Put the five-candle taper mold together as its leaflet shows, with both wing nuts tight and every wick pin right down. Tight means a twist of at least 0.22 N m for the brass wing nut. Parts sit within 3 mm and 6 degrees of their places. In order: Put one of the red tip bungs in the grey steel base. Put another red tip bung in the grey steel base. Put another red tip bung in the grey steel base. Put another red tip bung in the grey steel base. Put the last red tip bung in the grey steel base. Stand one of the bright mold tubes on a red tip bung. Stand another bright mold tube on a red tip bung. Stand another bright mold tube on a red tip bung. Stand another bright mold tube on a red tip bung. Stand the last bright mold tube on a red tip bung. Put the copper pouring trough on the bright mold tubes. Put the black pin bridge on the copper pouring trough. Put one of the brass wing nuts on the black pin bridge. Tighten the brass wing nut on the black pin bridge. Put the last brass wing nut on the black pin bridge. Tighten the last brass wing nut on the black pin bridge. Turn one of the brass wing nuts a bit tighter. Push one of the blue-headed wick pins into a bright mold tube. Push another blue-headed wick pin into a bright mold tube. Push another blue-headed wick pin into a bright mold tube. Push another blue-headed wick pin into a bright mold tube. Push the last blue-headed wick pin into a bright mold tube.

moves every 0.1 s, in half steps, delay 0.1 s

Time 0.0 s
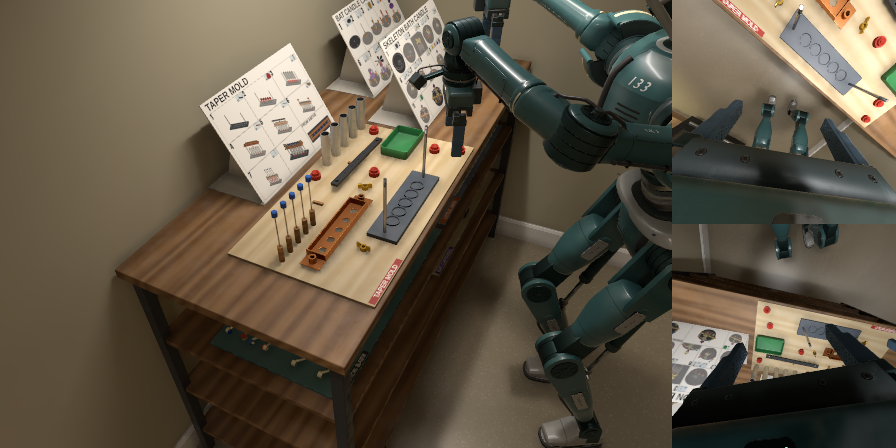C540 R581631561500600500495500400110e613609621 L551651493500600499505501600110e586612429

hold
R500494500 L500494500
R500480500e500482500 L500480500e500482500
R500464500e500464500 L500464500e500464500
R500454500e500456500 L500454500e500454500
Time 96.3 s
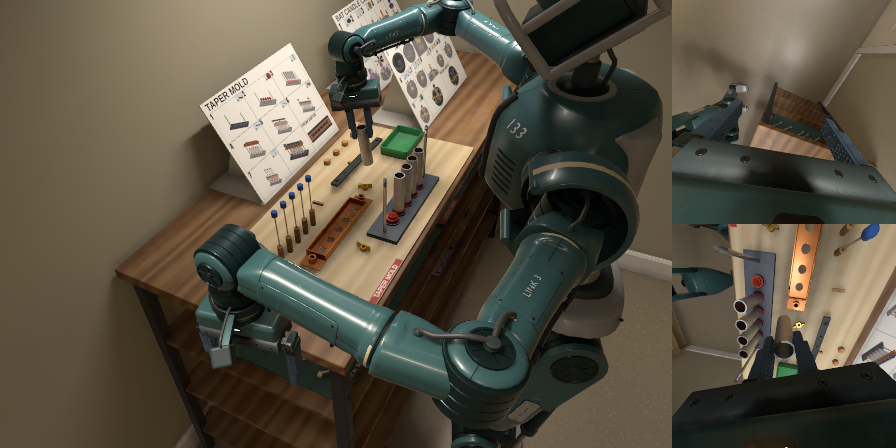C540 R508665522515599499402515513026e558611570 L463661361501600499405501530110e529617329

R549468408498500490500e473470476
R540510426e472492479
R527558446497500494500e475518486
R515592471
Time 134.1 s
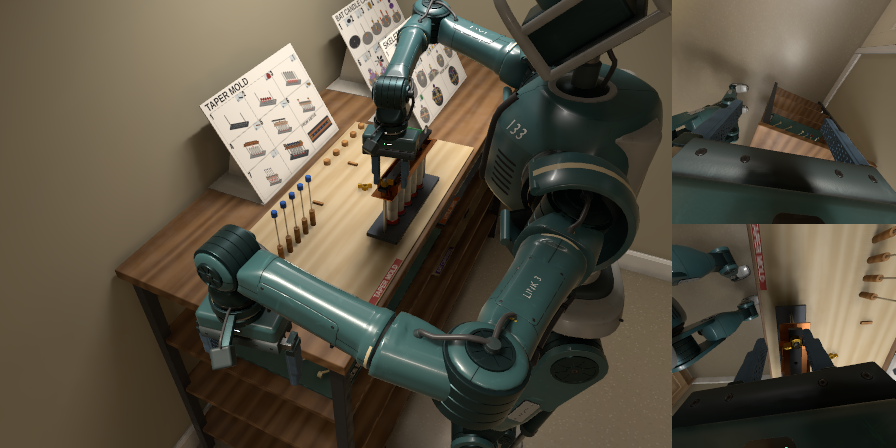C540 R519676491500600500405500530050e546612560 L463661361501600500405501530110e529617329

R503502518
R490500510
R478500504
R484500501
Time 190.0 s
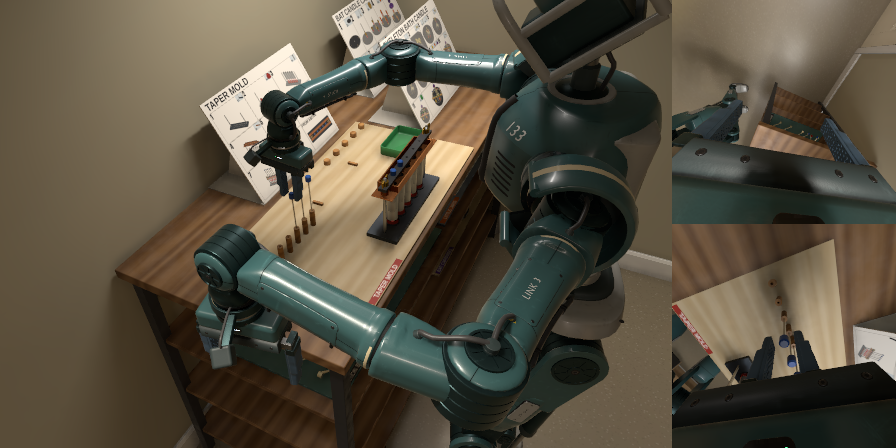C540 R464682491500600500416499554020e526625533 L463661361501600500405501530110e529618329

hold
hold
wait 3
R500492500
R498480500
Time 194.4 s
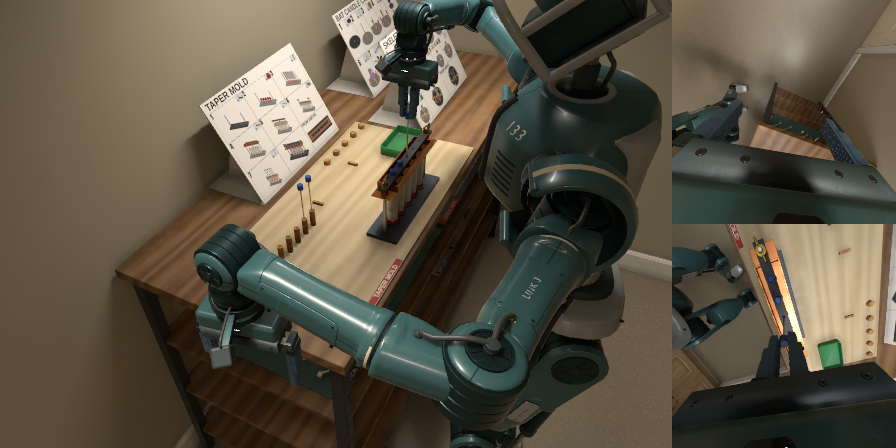C540 R531654521499600500416500554012e578615579 L463661361501600500405501530110e529618329

R500580500
R500566500
R500550500500502502500e507510503
R500532500500516500500
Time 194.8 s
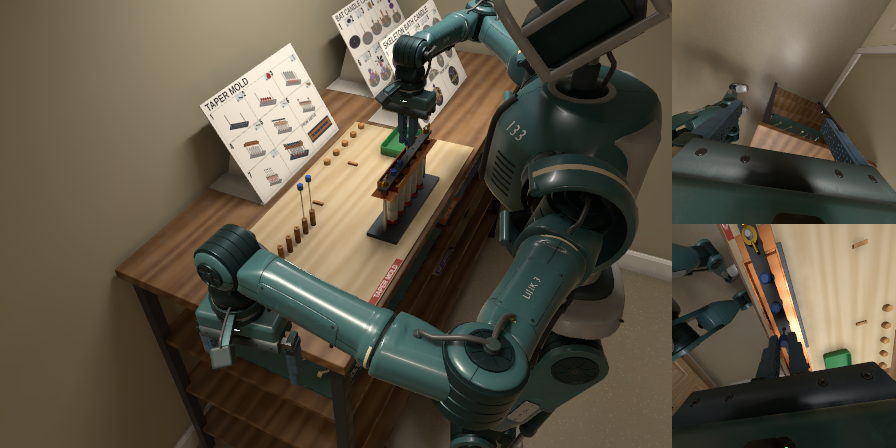C540 R531671521499600500416500554012e579621580 L463661361501600500405501530110e529618329

R500516500500530500500
R500510500500536500500
R500506500500536500500
R500504500500536500500
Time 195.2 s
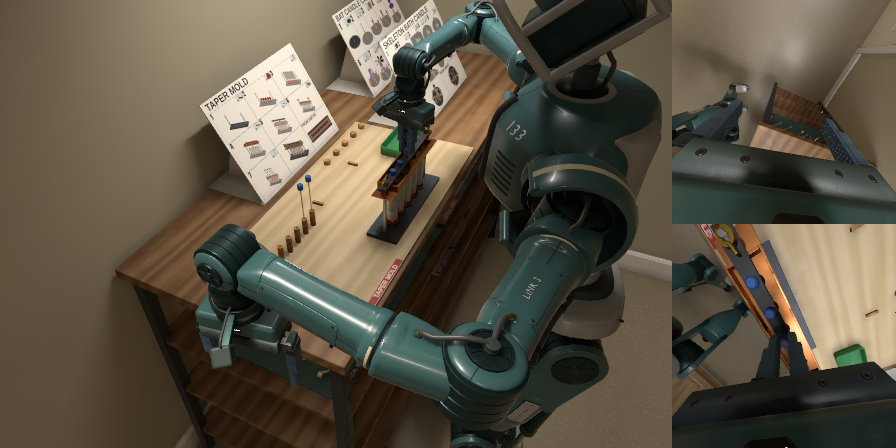C540 R531676521499600500427499569012e579622580 L463661361501600500405501530110e529618329

R500504500500536500500
R500504500500536500500
R500504500500534500500
R500502500500522500500
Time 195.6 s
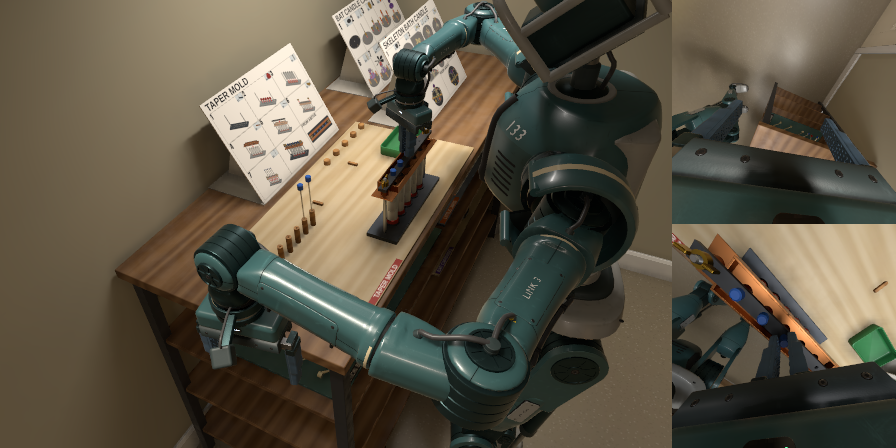C540 R531677521499600500449500586012e579623580 L463661361501600500405501530110e529618329

hold
hold
R500506500
R500512500500500500515
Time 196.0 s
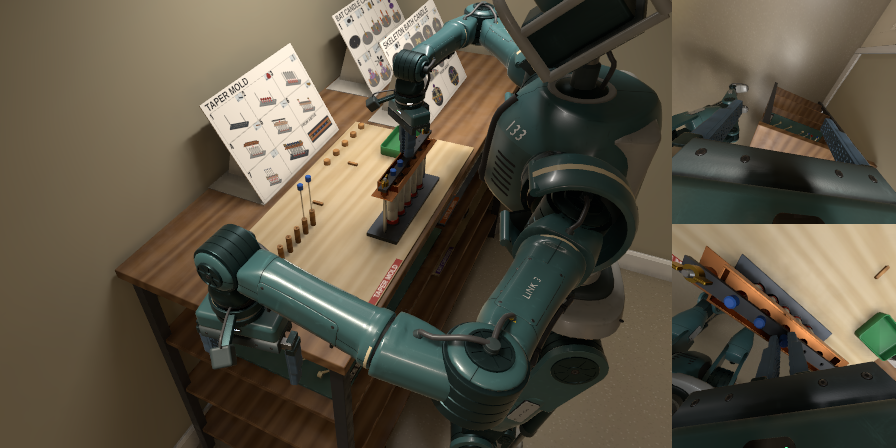C540 R531677521499600500457499590012e579623580 L463661361501600500405501530110e529618329

R500508500500500500512
R500502500
hold
R500496500
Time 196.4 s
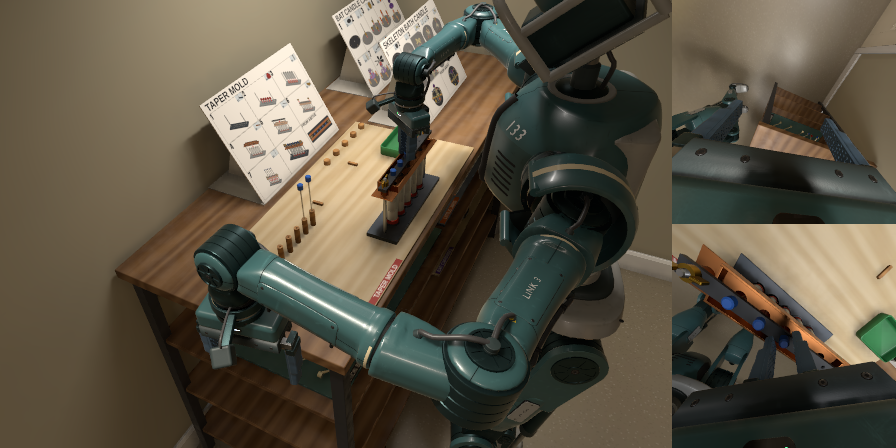C540 R531679521499600500457500590024e579624580 L463661361501600500405501530110e529618329

R498476500
R491458497
R461462487e459480487
R428476474500498500504e429482476
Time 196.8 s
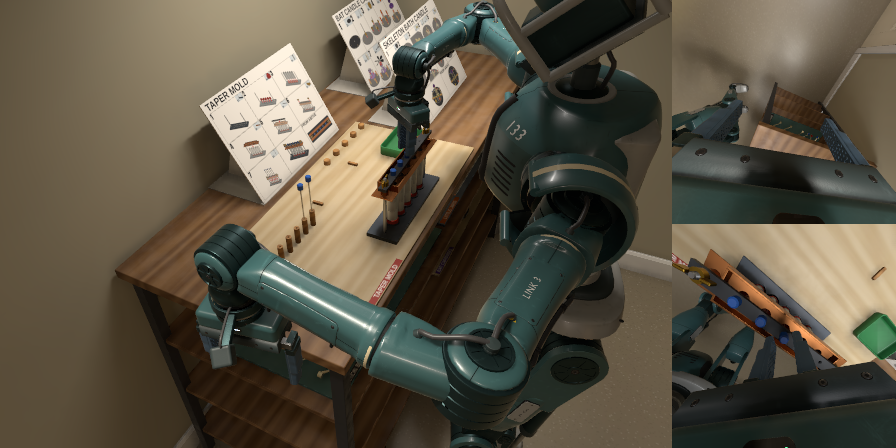C540 R530674521499600500457499590024e578622579 L463661361501600500405501530110e529618329

R411488467e417486468
R409496467
R409498467500498500500
R407500468
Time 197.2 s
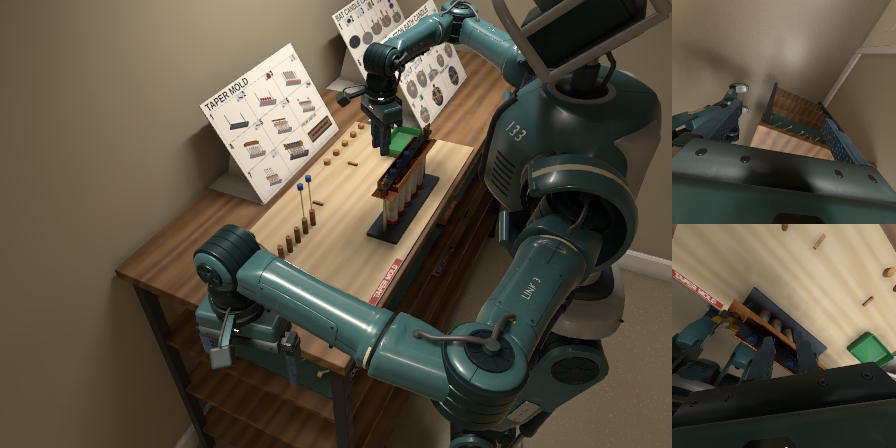C540 R513670515499600500456499590028e562619573 L463661361501600499405501530110e529618329

R407500468
R407498468500498500500
R407498468
R407500466
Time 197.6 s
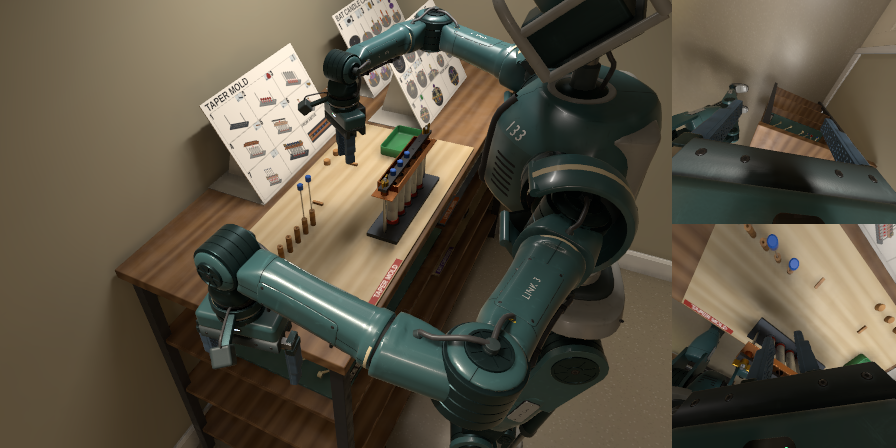C540 R493670508500600500455500589028e546619561 L463661361501600499405501530110e529618329

R407500468500498502500
R414502471
R435514479
R461526489
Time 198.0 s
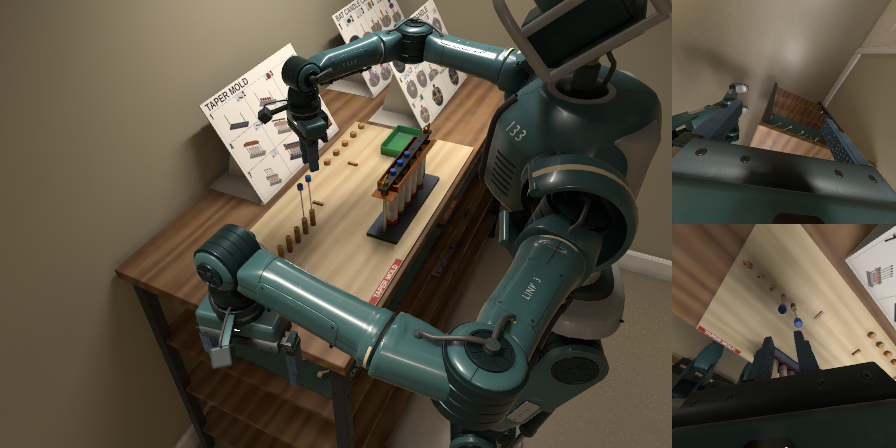C540 R471670499500600500454500589028e531619543 L463661361501600499405501530110e529618329

R483522497
hold
hold
hold
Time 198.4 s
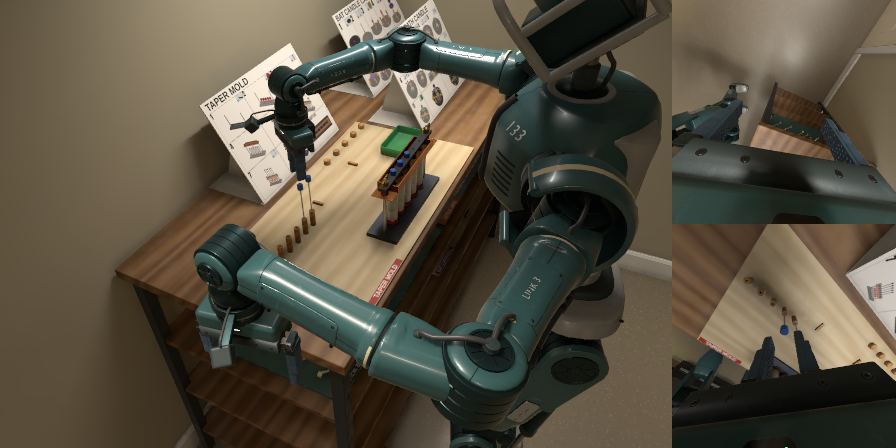C540 R468673499500600501454499589028e530621541 L463661361501600500405501530110e529618329

R500522500
R500542500
R498544500
R498532500
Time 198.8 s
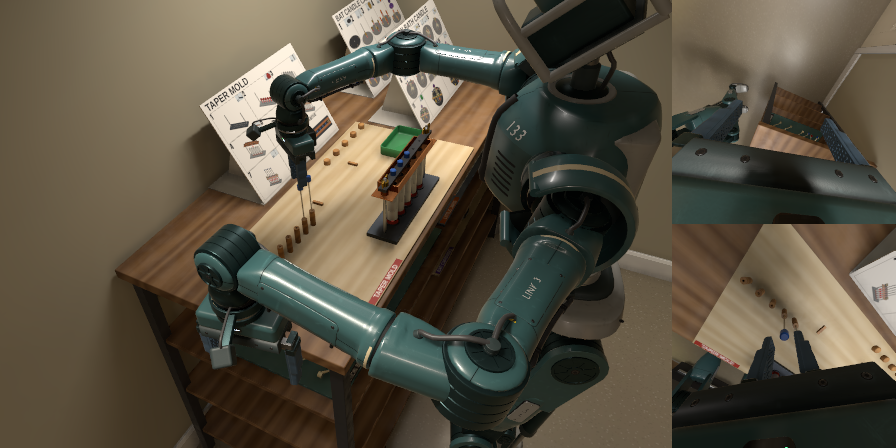C540 R468679499499600501454499589028e530623541 L463661361501600500405501530110e529618329

R500518500
hold
hold
R500500500498500500472
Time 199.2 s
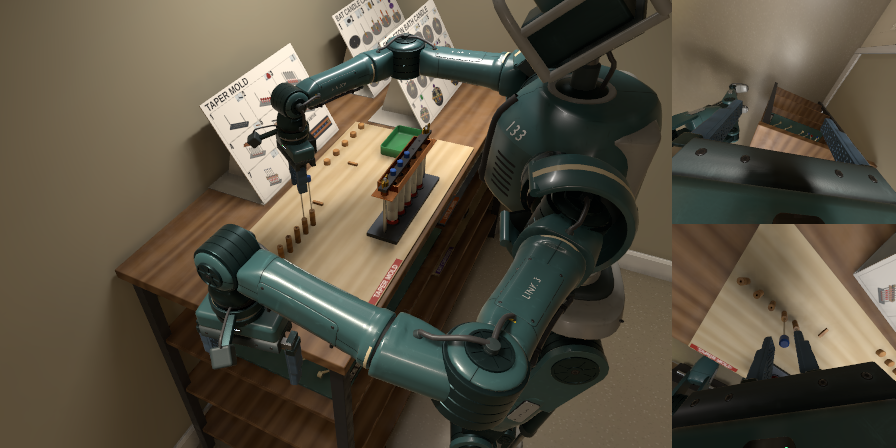C540 R468682499499600501454499589028e530625541 L463661361501600500405501530110e529618329

hold
hold
hold
hold
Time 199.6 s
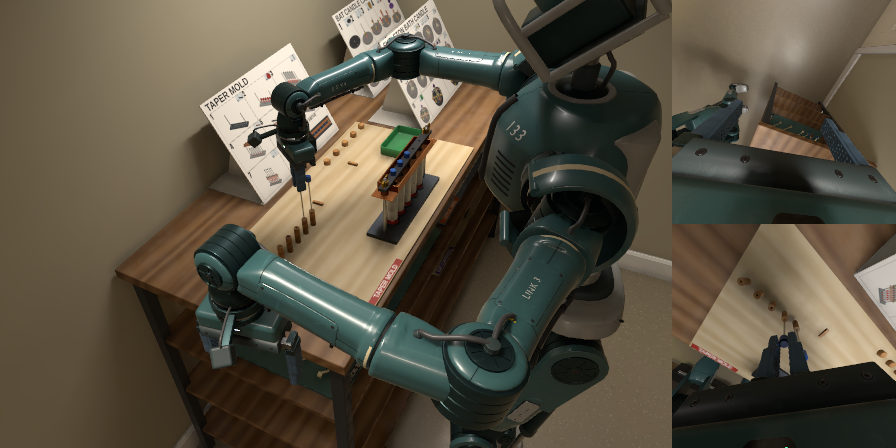C540 R468682499499600500454500589013e530625542 L463661361501600500405501530110e529618329

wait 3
R500492500
R500478500
R500452500
R500430500
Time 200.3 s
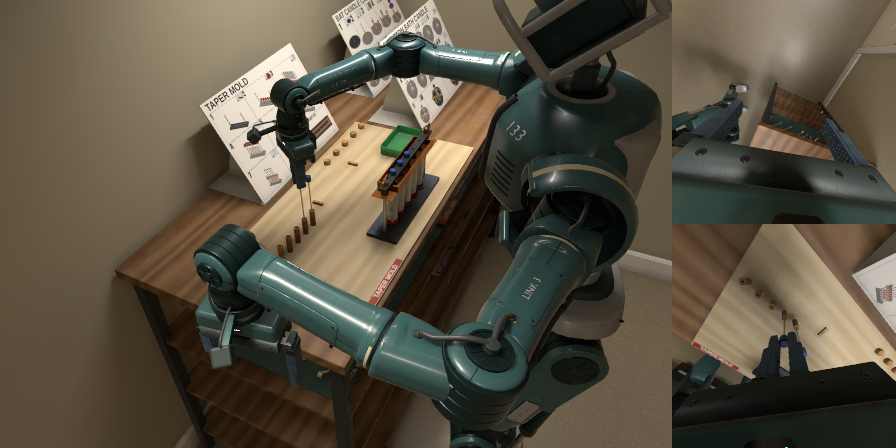C540 R468679499499600500454500589012e530624542 L463661361501600500405501530110e529618329

R509414505
R524410512
R553428523e532460543
R577452535
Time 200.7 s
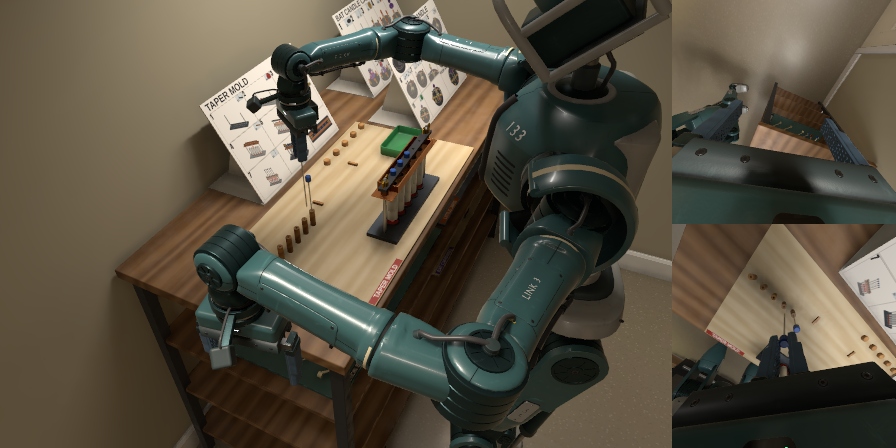C540 R471661500499600500454500589012e532616543 L463661361501600500405501530110e529618329

R589466541
R591470543
R591472543
R593474542
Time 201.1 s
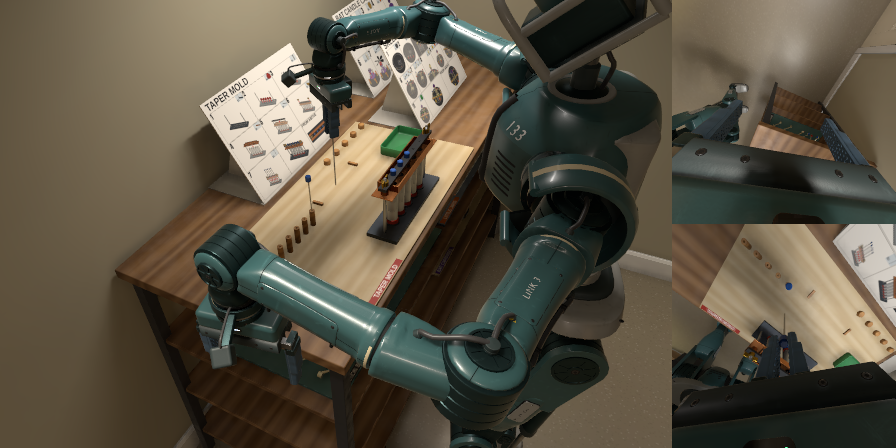C540 R490653509499600500454500589012e544612558 L463661361501600500405501530110e529618329

R593472542
R593472542
R593472542
R593472542
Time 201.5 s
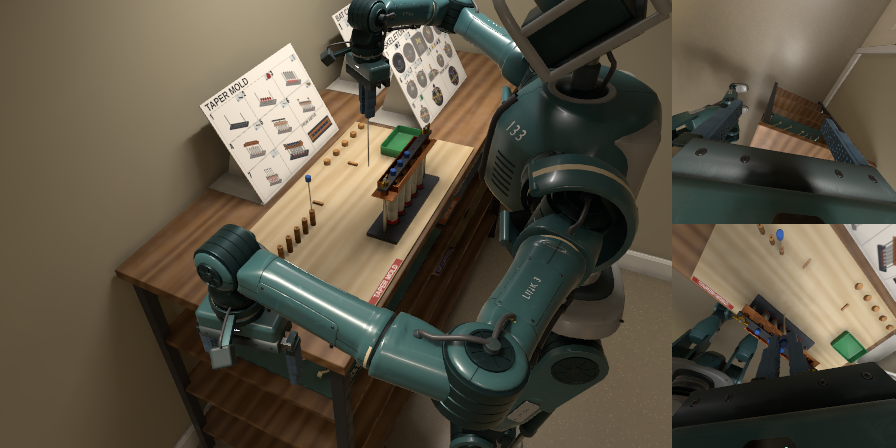C540 R510647519499600500454500589012e560611570 L463661361501600500405501530110e529618329

R593472540
R590474539
R575478535e575502521
R558482528
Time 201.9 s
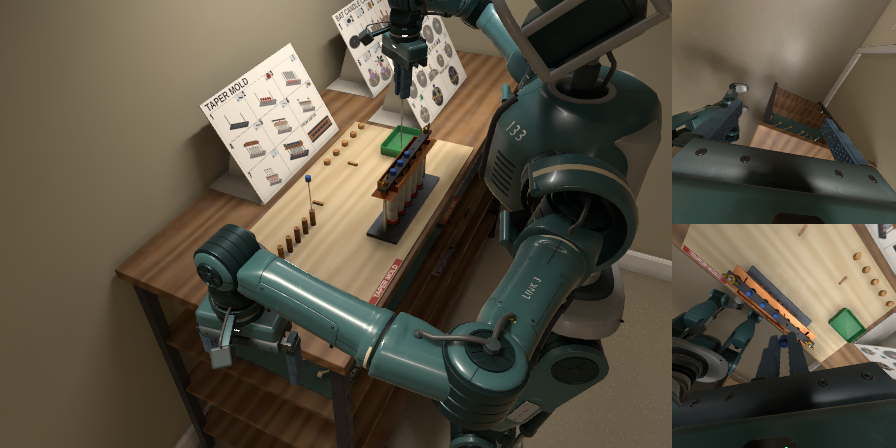C540 R531641528499600500454500589012e581612579 L463661361501600500405501530110e529618329

R533490514
hold
hold
hold
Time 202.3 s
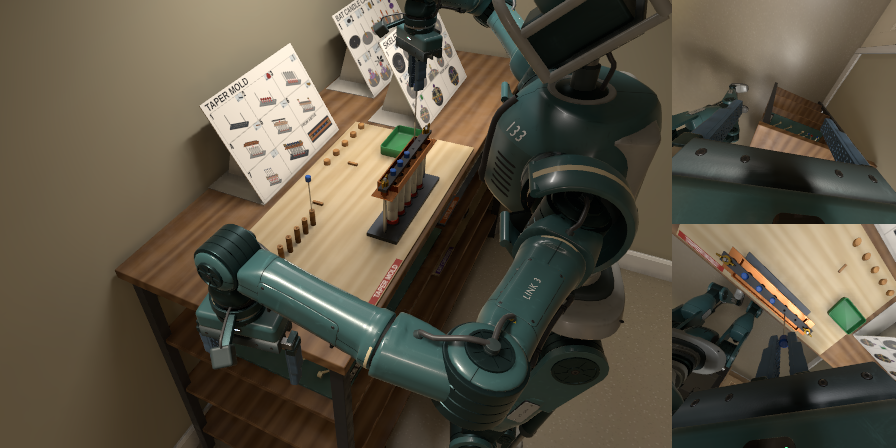C540 R535639530500600500454500589012e585613580 L463661361501600500405501530110e529618329

R498510500
R498520500
R500524500
R500522500
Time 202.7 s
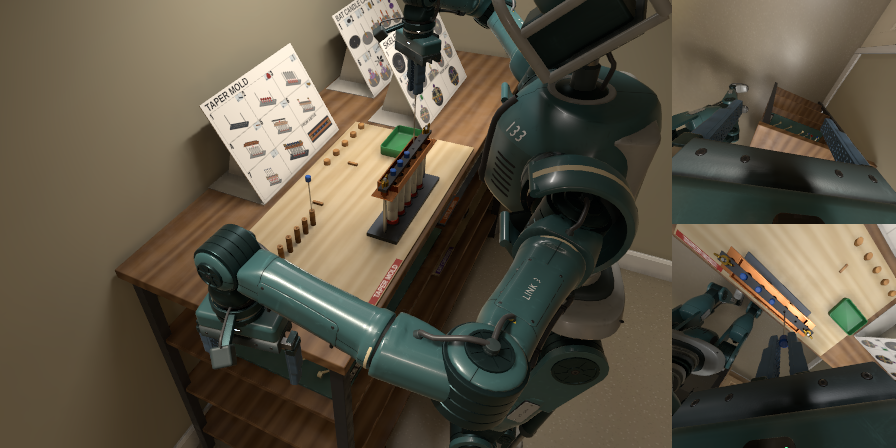C540 R535643530500600500454500589012e586614580 L463661361501600500405501530110e529618329

R500518500
R500514500
R500508500
hold
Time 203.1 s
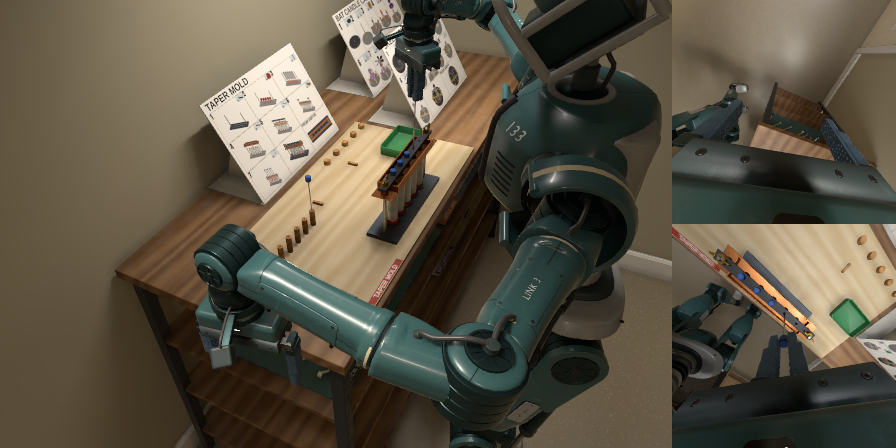C540 R535646530500600499454500589012e587615580 L463661361501600500405501530110e529618329

hold
R500520500
R498542500
R500562500
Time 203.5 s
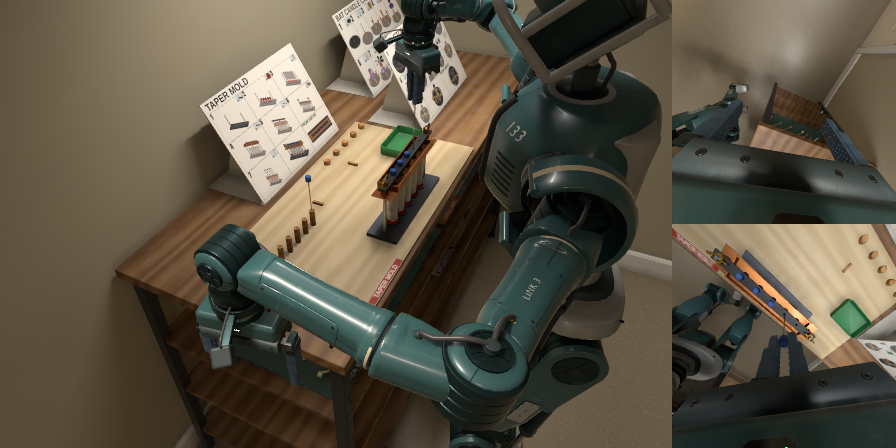C540 R535649530500600500454500589012e587616581 L463661361501600500405501530110e529618329

R500574500
R500582500
R500580500
R500566500
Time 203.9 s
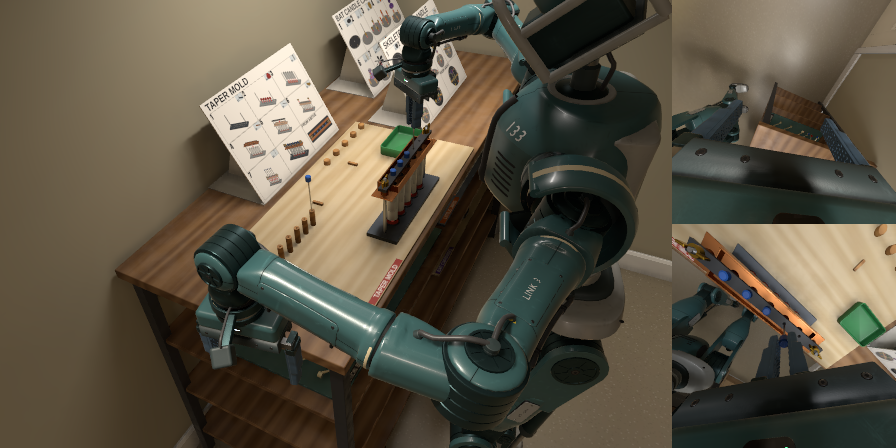C540 R535665530500600499454500589012e590621581 L463661361501600500405501530110e529618329

R500550500498502502500
R500532500498516502500
R500518500500530500500
R500508500500536500500e502496500
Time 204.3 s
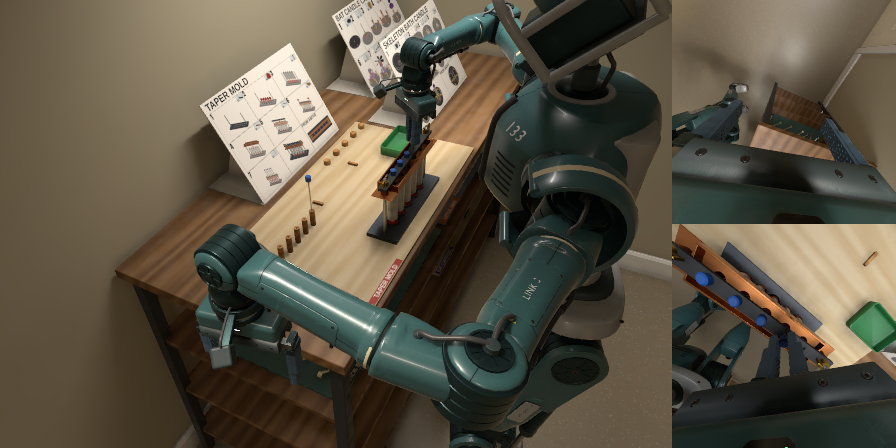C540 R535675530499600499461501592012e591624582 L463661361501600500405501530110e529618329

R500506500500536500500e502492500
R500504500500536500500
R500504500500536500500
R500504500500536500500
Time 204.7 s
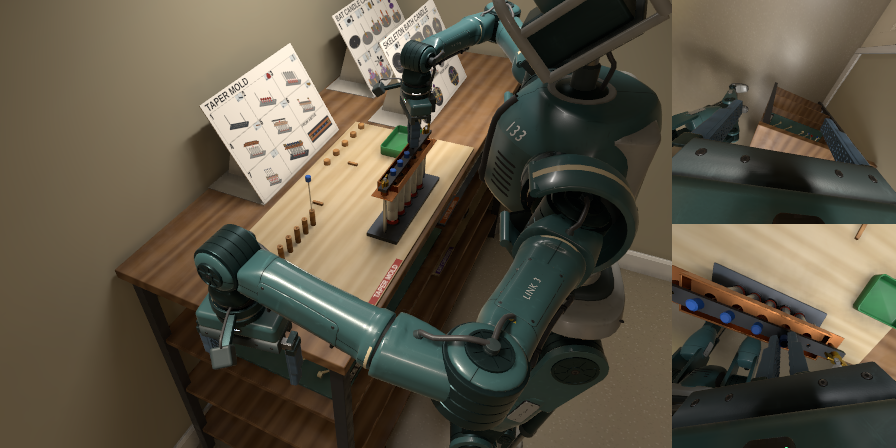C540 R535676530499600499488501599012e592623582 L463661361501600500405501530110e529618329

R500504500500534500500
R500502500500522500500
hold
hold
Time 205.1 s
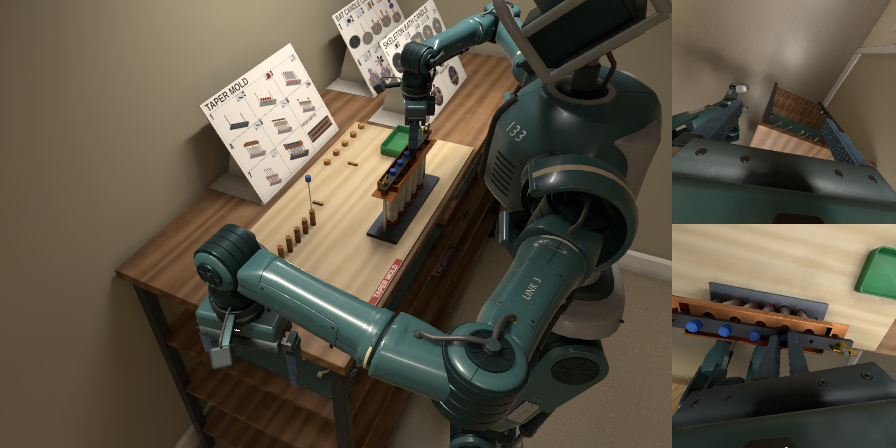C540 R535677530498600500508501600012e592624582 L463661361501600500405501530110e529618329

R500506500
R500512500500500500514
R500510500500500500512
hold
